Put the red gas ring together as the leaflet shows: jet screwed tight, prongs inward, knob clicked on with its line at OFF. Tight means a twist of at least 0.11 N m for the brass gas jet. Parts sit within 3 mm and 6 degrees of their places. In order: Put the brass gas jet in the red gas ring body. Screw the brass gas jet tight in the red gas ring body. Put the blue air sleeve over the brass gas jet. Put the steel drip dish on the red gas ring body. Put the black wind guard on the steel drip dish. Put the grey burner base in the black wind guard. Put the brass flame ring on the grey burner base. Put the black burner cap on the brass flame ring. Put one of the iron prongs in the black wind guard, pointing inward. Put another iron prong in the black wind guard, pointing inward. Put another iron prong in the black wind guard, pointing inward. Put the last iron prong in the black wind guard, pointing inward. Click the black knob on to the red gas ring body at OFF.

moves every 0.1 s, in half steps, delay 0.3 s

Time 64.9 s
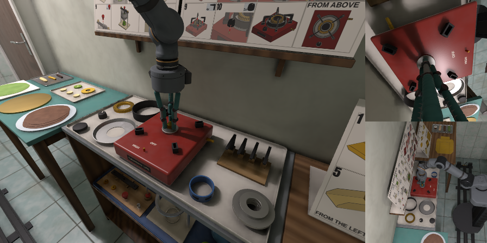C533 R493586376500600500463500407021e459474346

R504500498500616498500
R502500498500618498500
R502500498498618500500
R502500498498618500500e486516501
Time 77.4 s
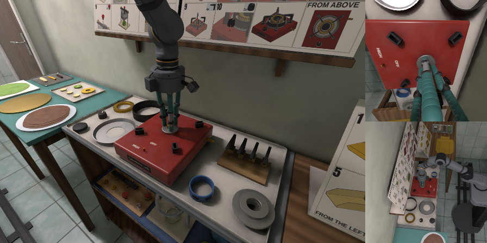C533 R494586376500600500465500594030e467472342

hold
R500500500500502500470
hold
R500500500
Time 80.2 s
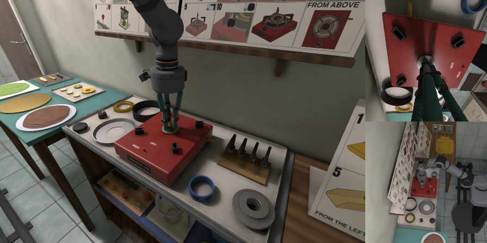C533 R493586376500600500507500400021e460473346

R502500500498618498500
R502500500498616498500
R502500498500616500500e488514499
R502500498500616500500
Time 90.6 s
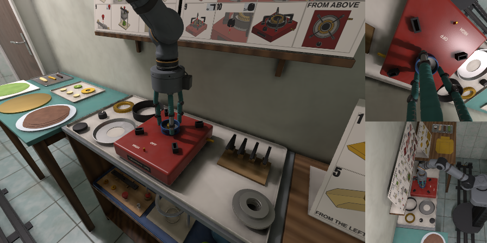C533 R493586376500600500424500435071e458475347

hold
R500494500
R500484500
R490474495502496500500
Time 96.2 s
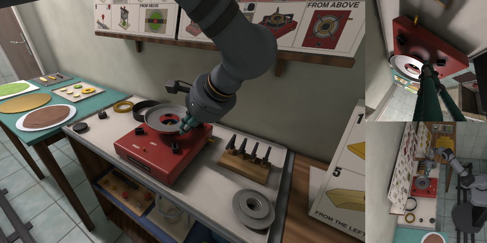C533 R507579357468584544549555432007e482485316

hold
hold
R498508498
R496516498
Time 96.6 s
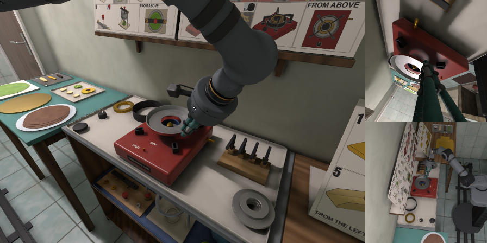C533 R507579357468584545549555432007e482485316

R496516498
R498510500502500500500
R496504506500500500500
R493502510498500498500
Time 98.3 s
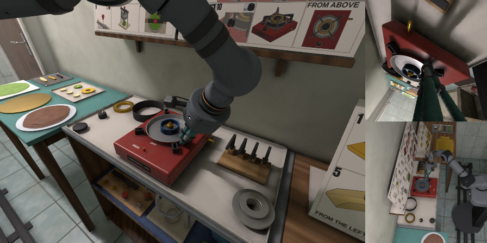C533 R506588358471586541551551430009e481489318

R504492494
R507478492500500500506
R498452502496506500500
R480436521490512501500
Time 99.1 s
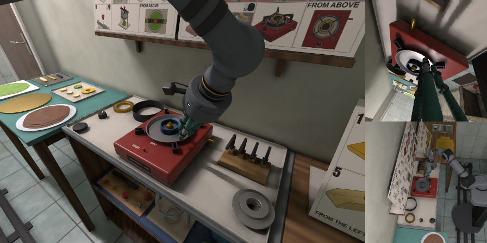C533 R504577360474588539546547425024e472478321

R419498588474538498500
R421500590476540496500
R421504588478542494500
R423510589479540492500
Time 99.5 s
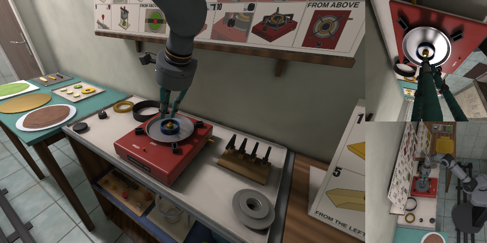C533 R487572378483595528523531408024e452471337

R428528583480538493500
R434548575485536491500
R452564555491528491500
R467570538494518494500e471562538
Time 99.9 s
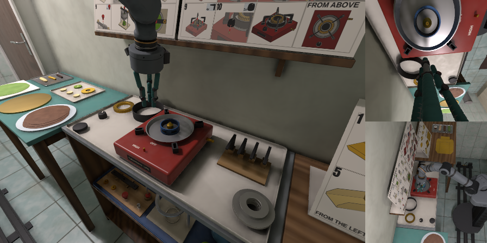C533 R470574398494599514495514401024e436474353

R482556521498510498500
R491536509500506500500
R498516502
hold
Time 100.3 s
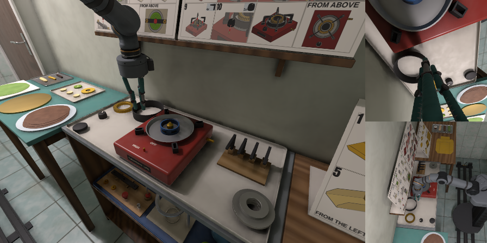C533 R459587409501600507477507403024e429487362

hold
hold
R502510500500500498500
R504520500
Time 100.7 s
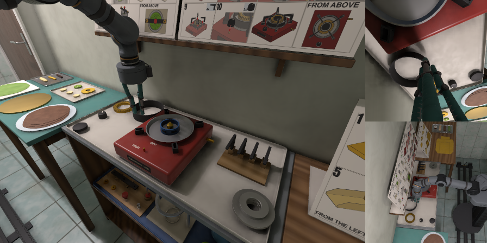C533 R459590410501600507476507403024e429488362

R502530502
R502534502
R502532502
R500524502500502500476
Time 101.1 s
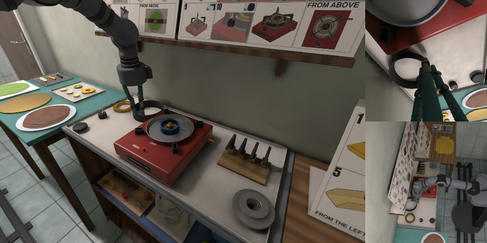C533 R459593410502600507476507403024e429491363

hold
R500502500
hold
hold
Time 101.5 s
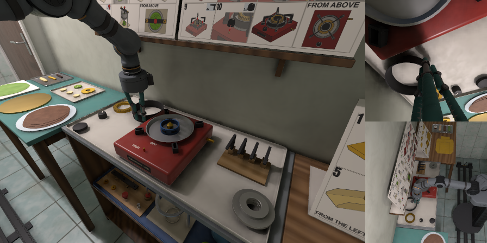C533 R459600410502600507475507403022e430495364

hold
hold
hold
hold
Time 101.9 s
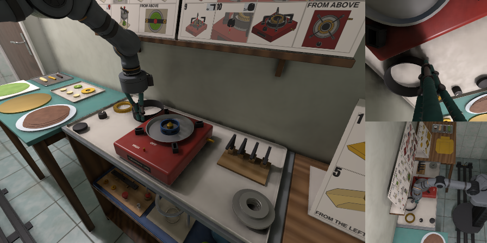C533 R459600410502600506475507403008e430495364

R502488502
R502470500
R505442490
R509416481500500500500
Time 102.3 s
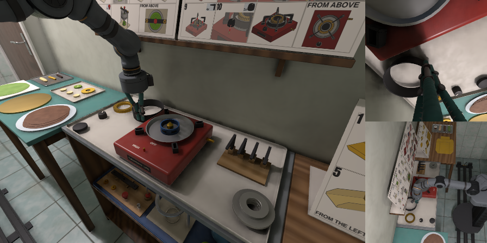C533 R459600410502600506475507403007e430494364

R518398467498500500500
R528396452
R539418429496500502500
R551442406
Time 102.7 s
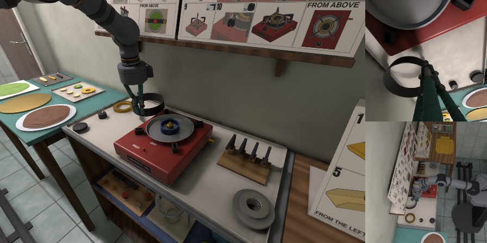C533 R461585408502600507475507403007e429481359

R558470394496500502500
R560490390494500502500e532480448
R562502388494500502500
R560508392494500502500
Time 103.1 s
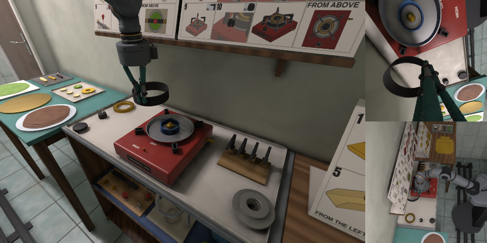C533 R470569391502600505475506403007e433468348

R553518404
R542528423
R526530450498500500500
R514524475
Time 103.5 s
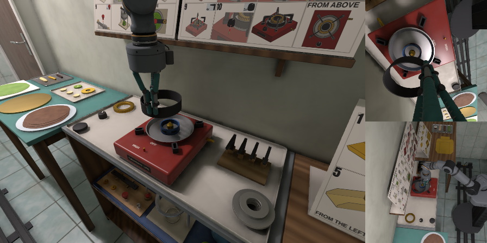C533 R484570367501600501475501403007e442466337

R505514492
R502508498
hold
hold
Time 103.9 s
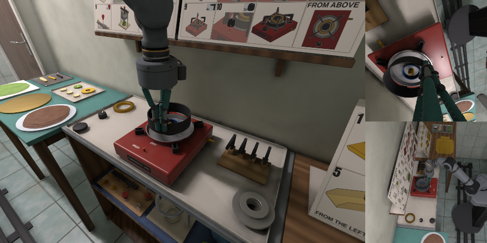C533 R489576358500600500476500403007e446468335

hold
R498506502
R496516504502502502500
R498518504
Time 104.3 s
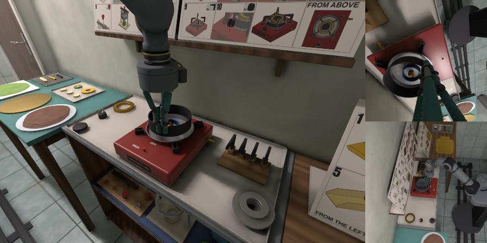C533 R489577358500600500476500403007e446469335

R500518502504500500500
R500518500
R500516498
R500508500
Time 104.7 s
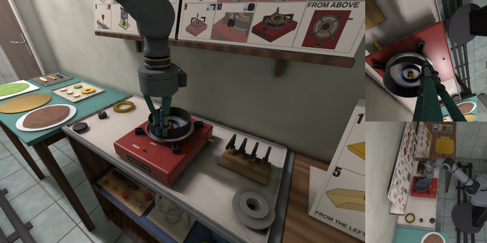C533 R489581358499600501475500403007e448471336

R500502500500500500500
hold
hold
R500502500500500500514
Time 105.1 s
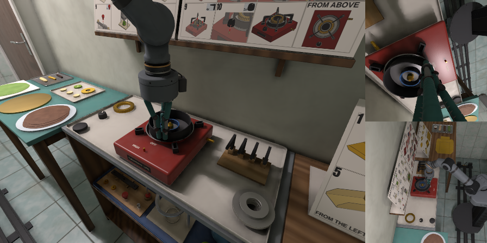C533 R489583358500600501475501403007e448472336

R500502500500500500512
hold
hold
hold
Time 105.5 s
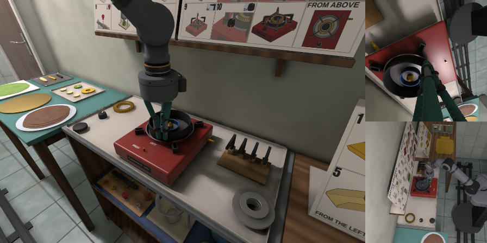C533 R489584358500600501475501403013e448473336

hold
R500494500
R500482500
R506468494
R519458483
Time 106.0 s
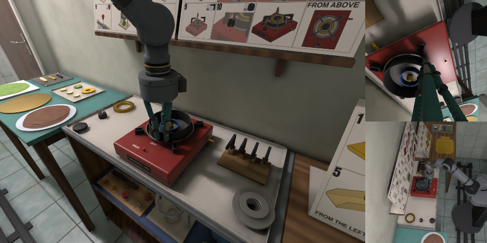C533 R489583358500600501475501403019e448472336

R543464465500502502540
R570482445500504502540
R589496430498504500540
R592502427500504500540
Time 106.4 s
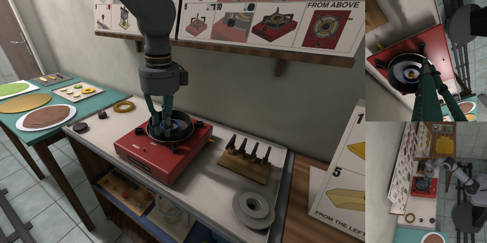C533 R492576356500600501475501403019e450468333

R590502426500504500540e563524457
R592500425500504498540e567530457
R592508427500504498534
R590520428
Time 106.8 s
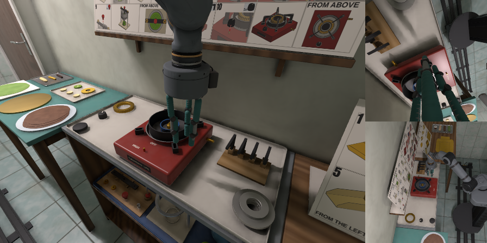C533 R511575340499600500471500404044e465472324

R585538430500504500500
R581554436500504498500
R570564445
R555562456500502496500
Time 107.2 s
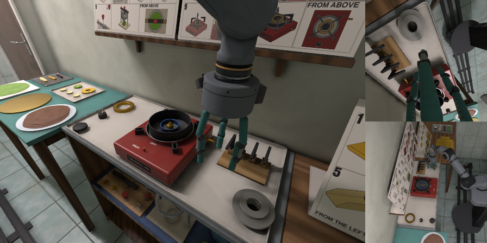C533 R531578324499600500469500405080e481481314

R540550469
R527534482
R515518491
R504506498500502498500
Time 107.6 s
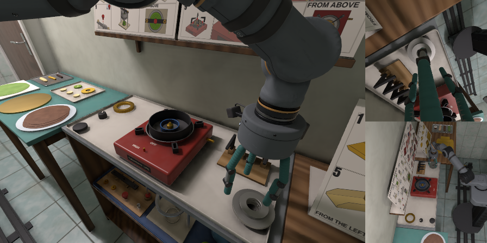C533 R545591312499600500467499406083e493493307

R500500500
hold
hold
R502510500500498500500
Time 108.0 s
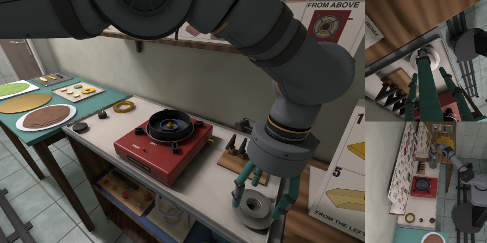C533 R548594311500600500466500406083e494496306

R504518500
R504522500
R502520500500500500460
R500514502500500500460
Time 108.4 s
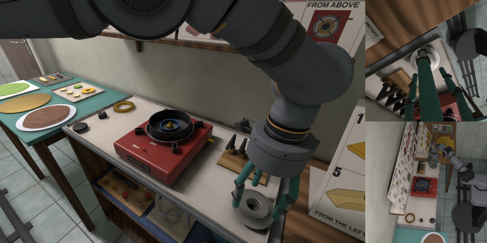C533 R548596310500600500467500406083e495497305

R502504502500500498460
R500500500502500498460
R498500500502500500460
R500500500500500500460
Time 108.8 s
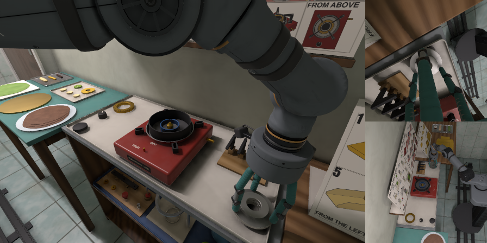C533 R548599311500600500467500406074e495500306

R500500500500500500490
R500500500500500500490
R500498500500500500490
R500488500
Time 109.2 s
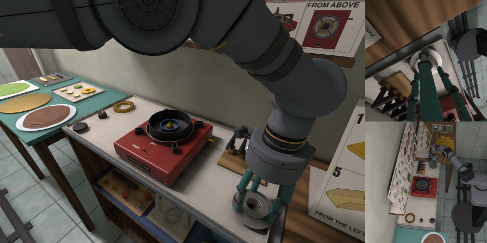C533 R548599311501600500467500406067e495499305

R500472502
R489450511
R478432524500500502500
R467416542
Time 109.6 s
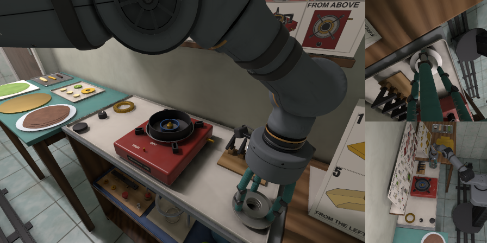C533 R548598311501600500467501406066e495497305

R456410553e453440537
R447416562e447440540
R439426572e449442544
R434446579500500504500e446454546
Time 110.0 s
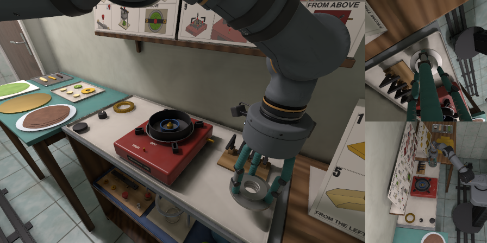C533 R543582317501600501467501406066e486484311

R427466587e448472552
R423484591500500504500
R423494593
R423502591
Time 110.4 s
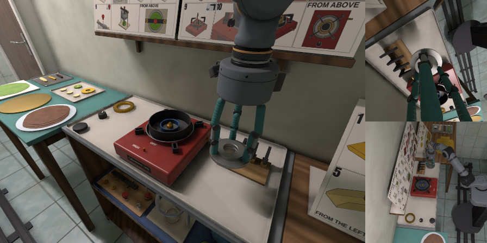C533 R529568333500600501467501406066e474474321

R423504591502500502500
R425510591
R429516587500500502500
R436522579
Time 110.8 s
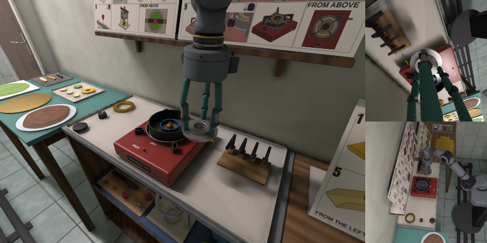C533 R512567354498600501467500406066e462471332

R447522564502500502500
R465520542
R485514519
R494512506
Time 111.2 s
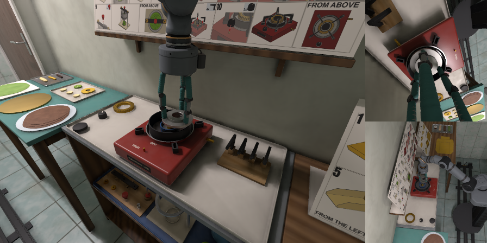C533 R497572372497600500467499406066e454474343

R498508502
R500502500
hold
hold
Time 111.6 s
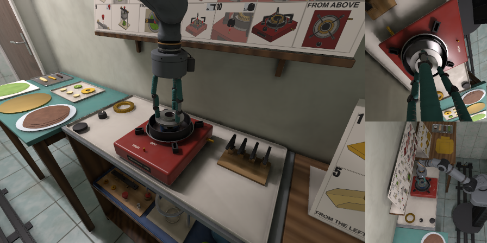C533 R493575376497600501467500406066e453476344

R500504498500500498500
R500510498502500496500
R500514498
R500514498
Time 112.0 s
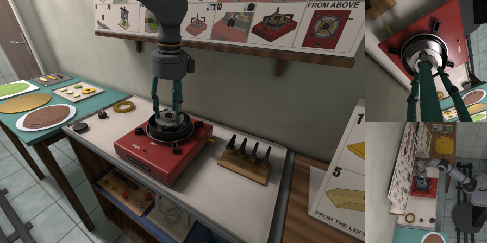C533 R494576376497600502467501406066e452476344

R500514500
R500514500
hold
hold
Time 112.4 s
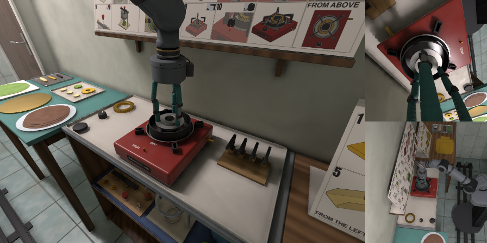C533 R494579376498600503467502406066e452477344

hold
R500500500500500500514
R500500500500500500512
hold
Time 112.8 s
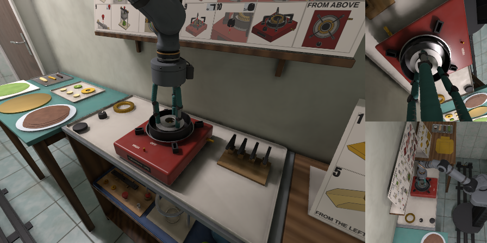C533 R494580376498600503467502406066e452478344

hold
R500494500
R500482500
R486474505500500500461
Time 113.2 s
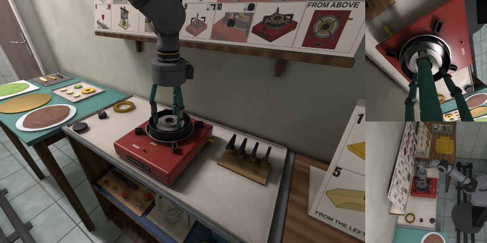C533 R494580376498600503467502406081e452478344

R459470517
R431472535500502498500e443480516
R410480550e428484523
R401488559500504498500e426486527
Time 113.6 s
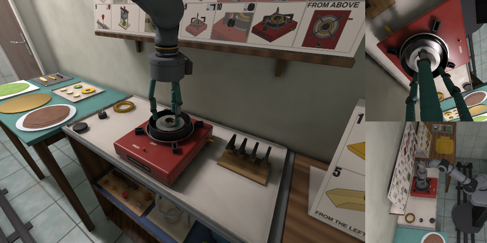C533 R490575377498600503467502406068e449474344

R405494565e430492529
R407498569502502500500e436502531
R408500573502504498500
R408502577
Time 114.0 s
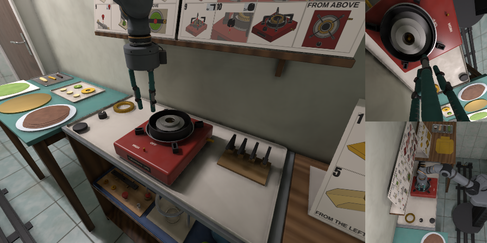C533 R469572390500600504465504407039e432471350

R408504577500502498500
R414514576502504498500
R418530576
R428548575502502498500
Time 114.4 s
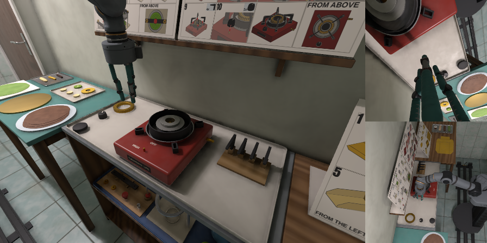C533 R449572407502600504462504407039e419473358

R439566572
R451572565504502500500
R462568553504502500500
R473554540
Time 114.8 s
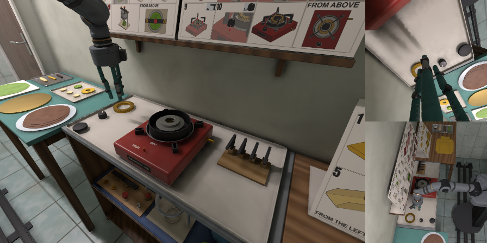C533 R432582423503600504460505408039e410486369

R484536527504500500500
R495518516
R500506506
R502502502
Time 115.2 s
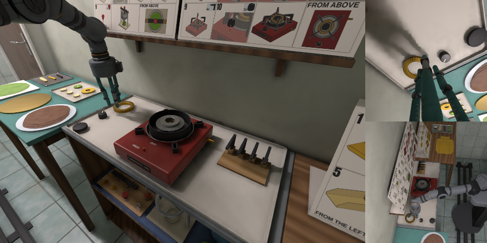C533 R425594432503600505459506409039e408500375

hold
hold
hold
R500506500
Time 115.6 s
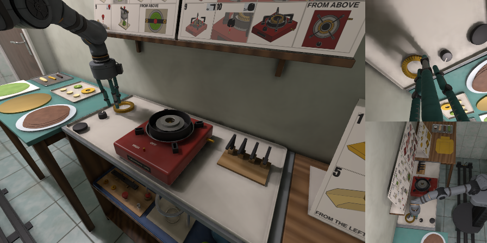C533 R424595433503600506459507409039e408501375

R500514500
R502526502500502498500
R504532504
R502528502
R502518502500500500461
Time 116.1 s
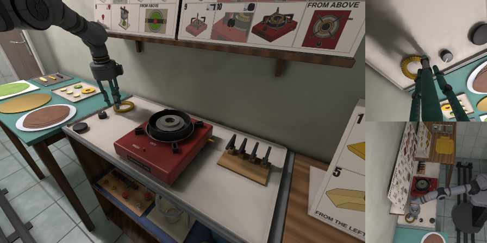C533 R425597433503600506459507409039e408503375

hold
R500502500
hold
hold
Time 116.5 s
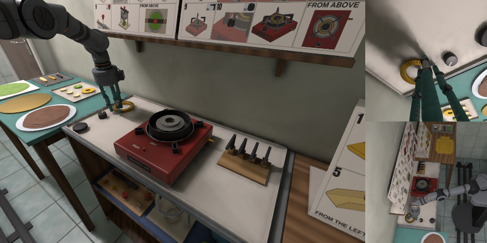C533 R425602433504600506459507409036e409507376

hold
hold
hold
R500498500
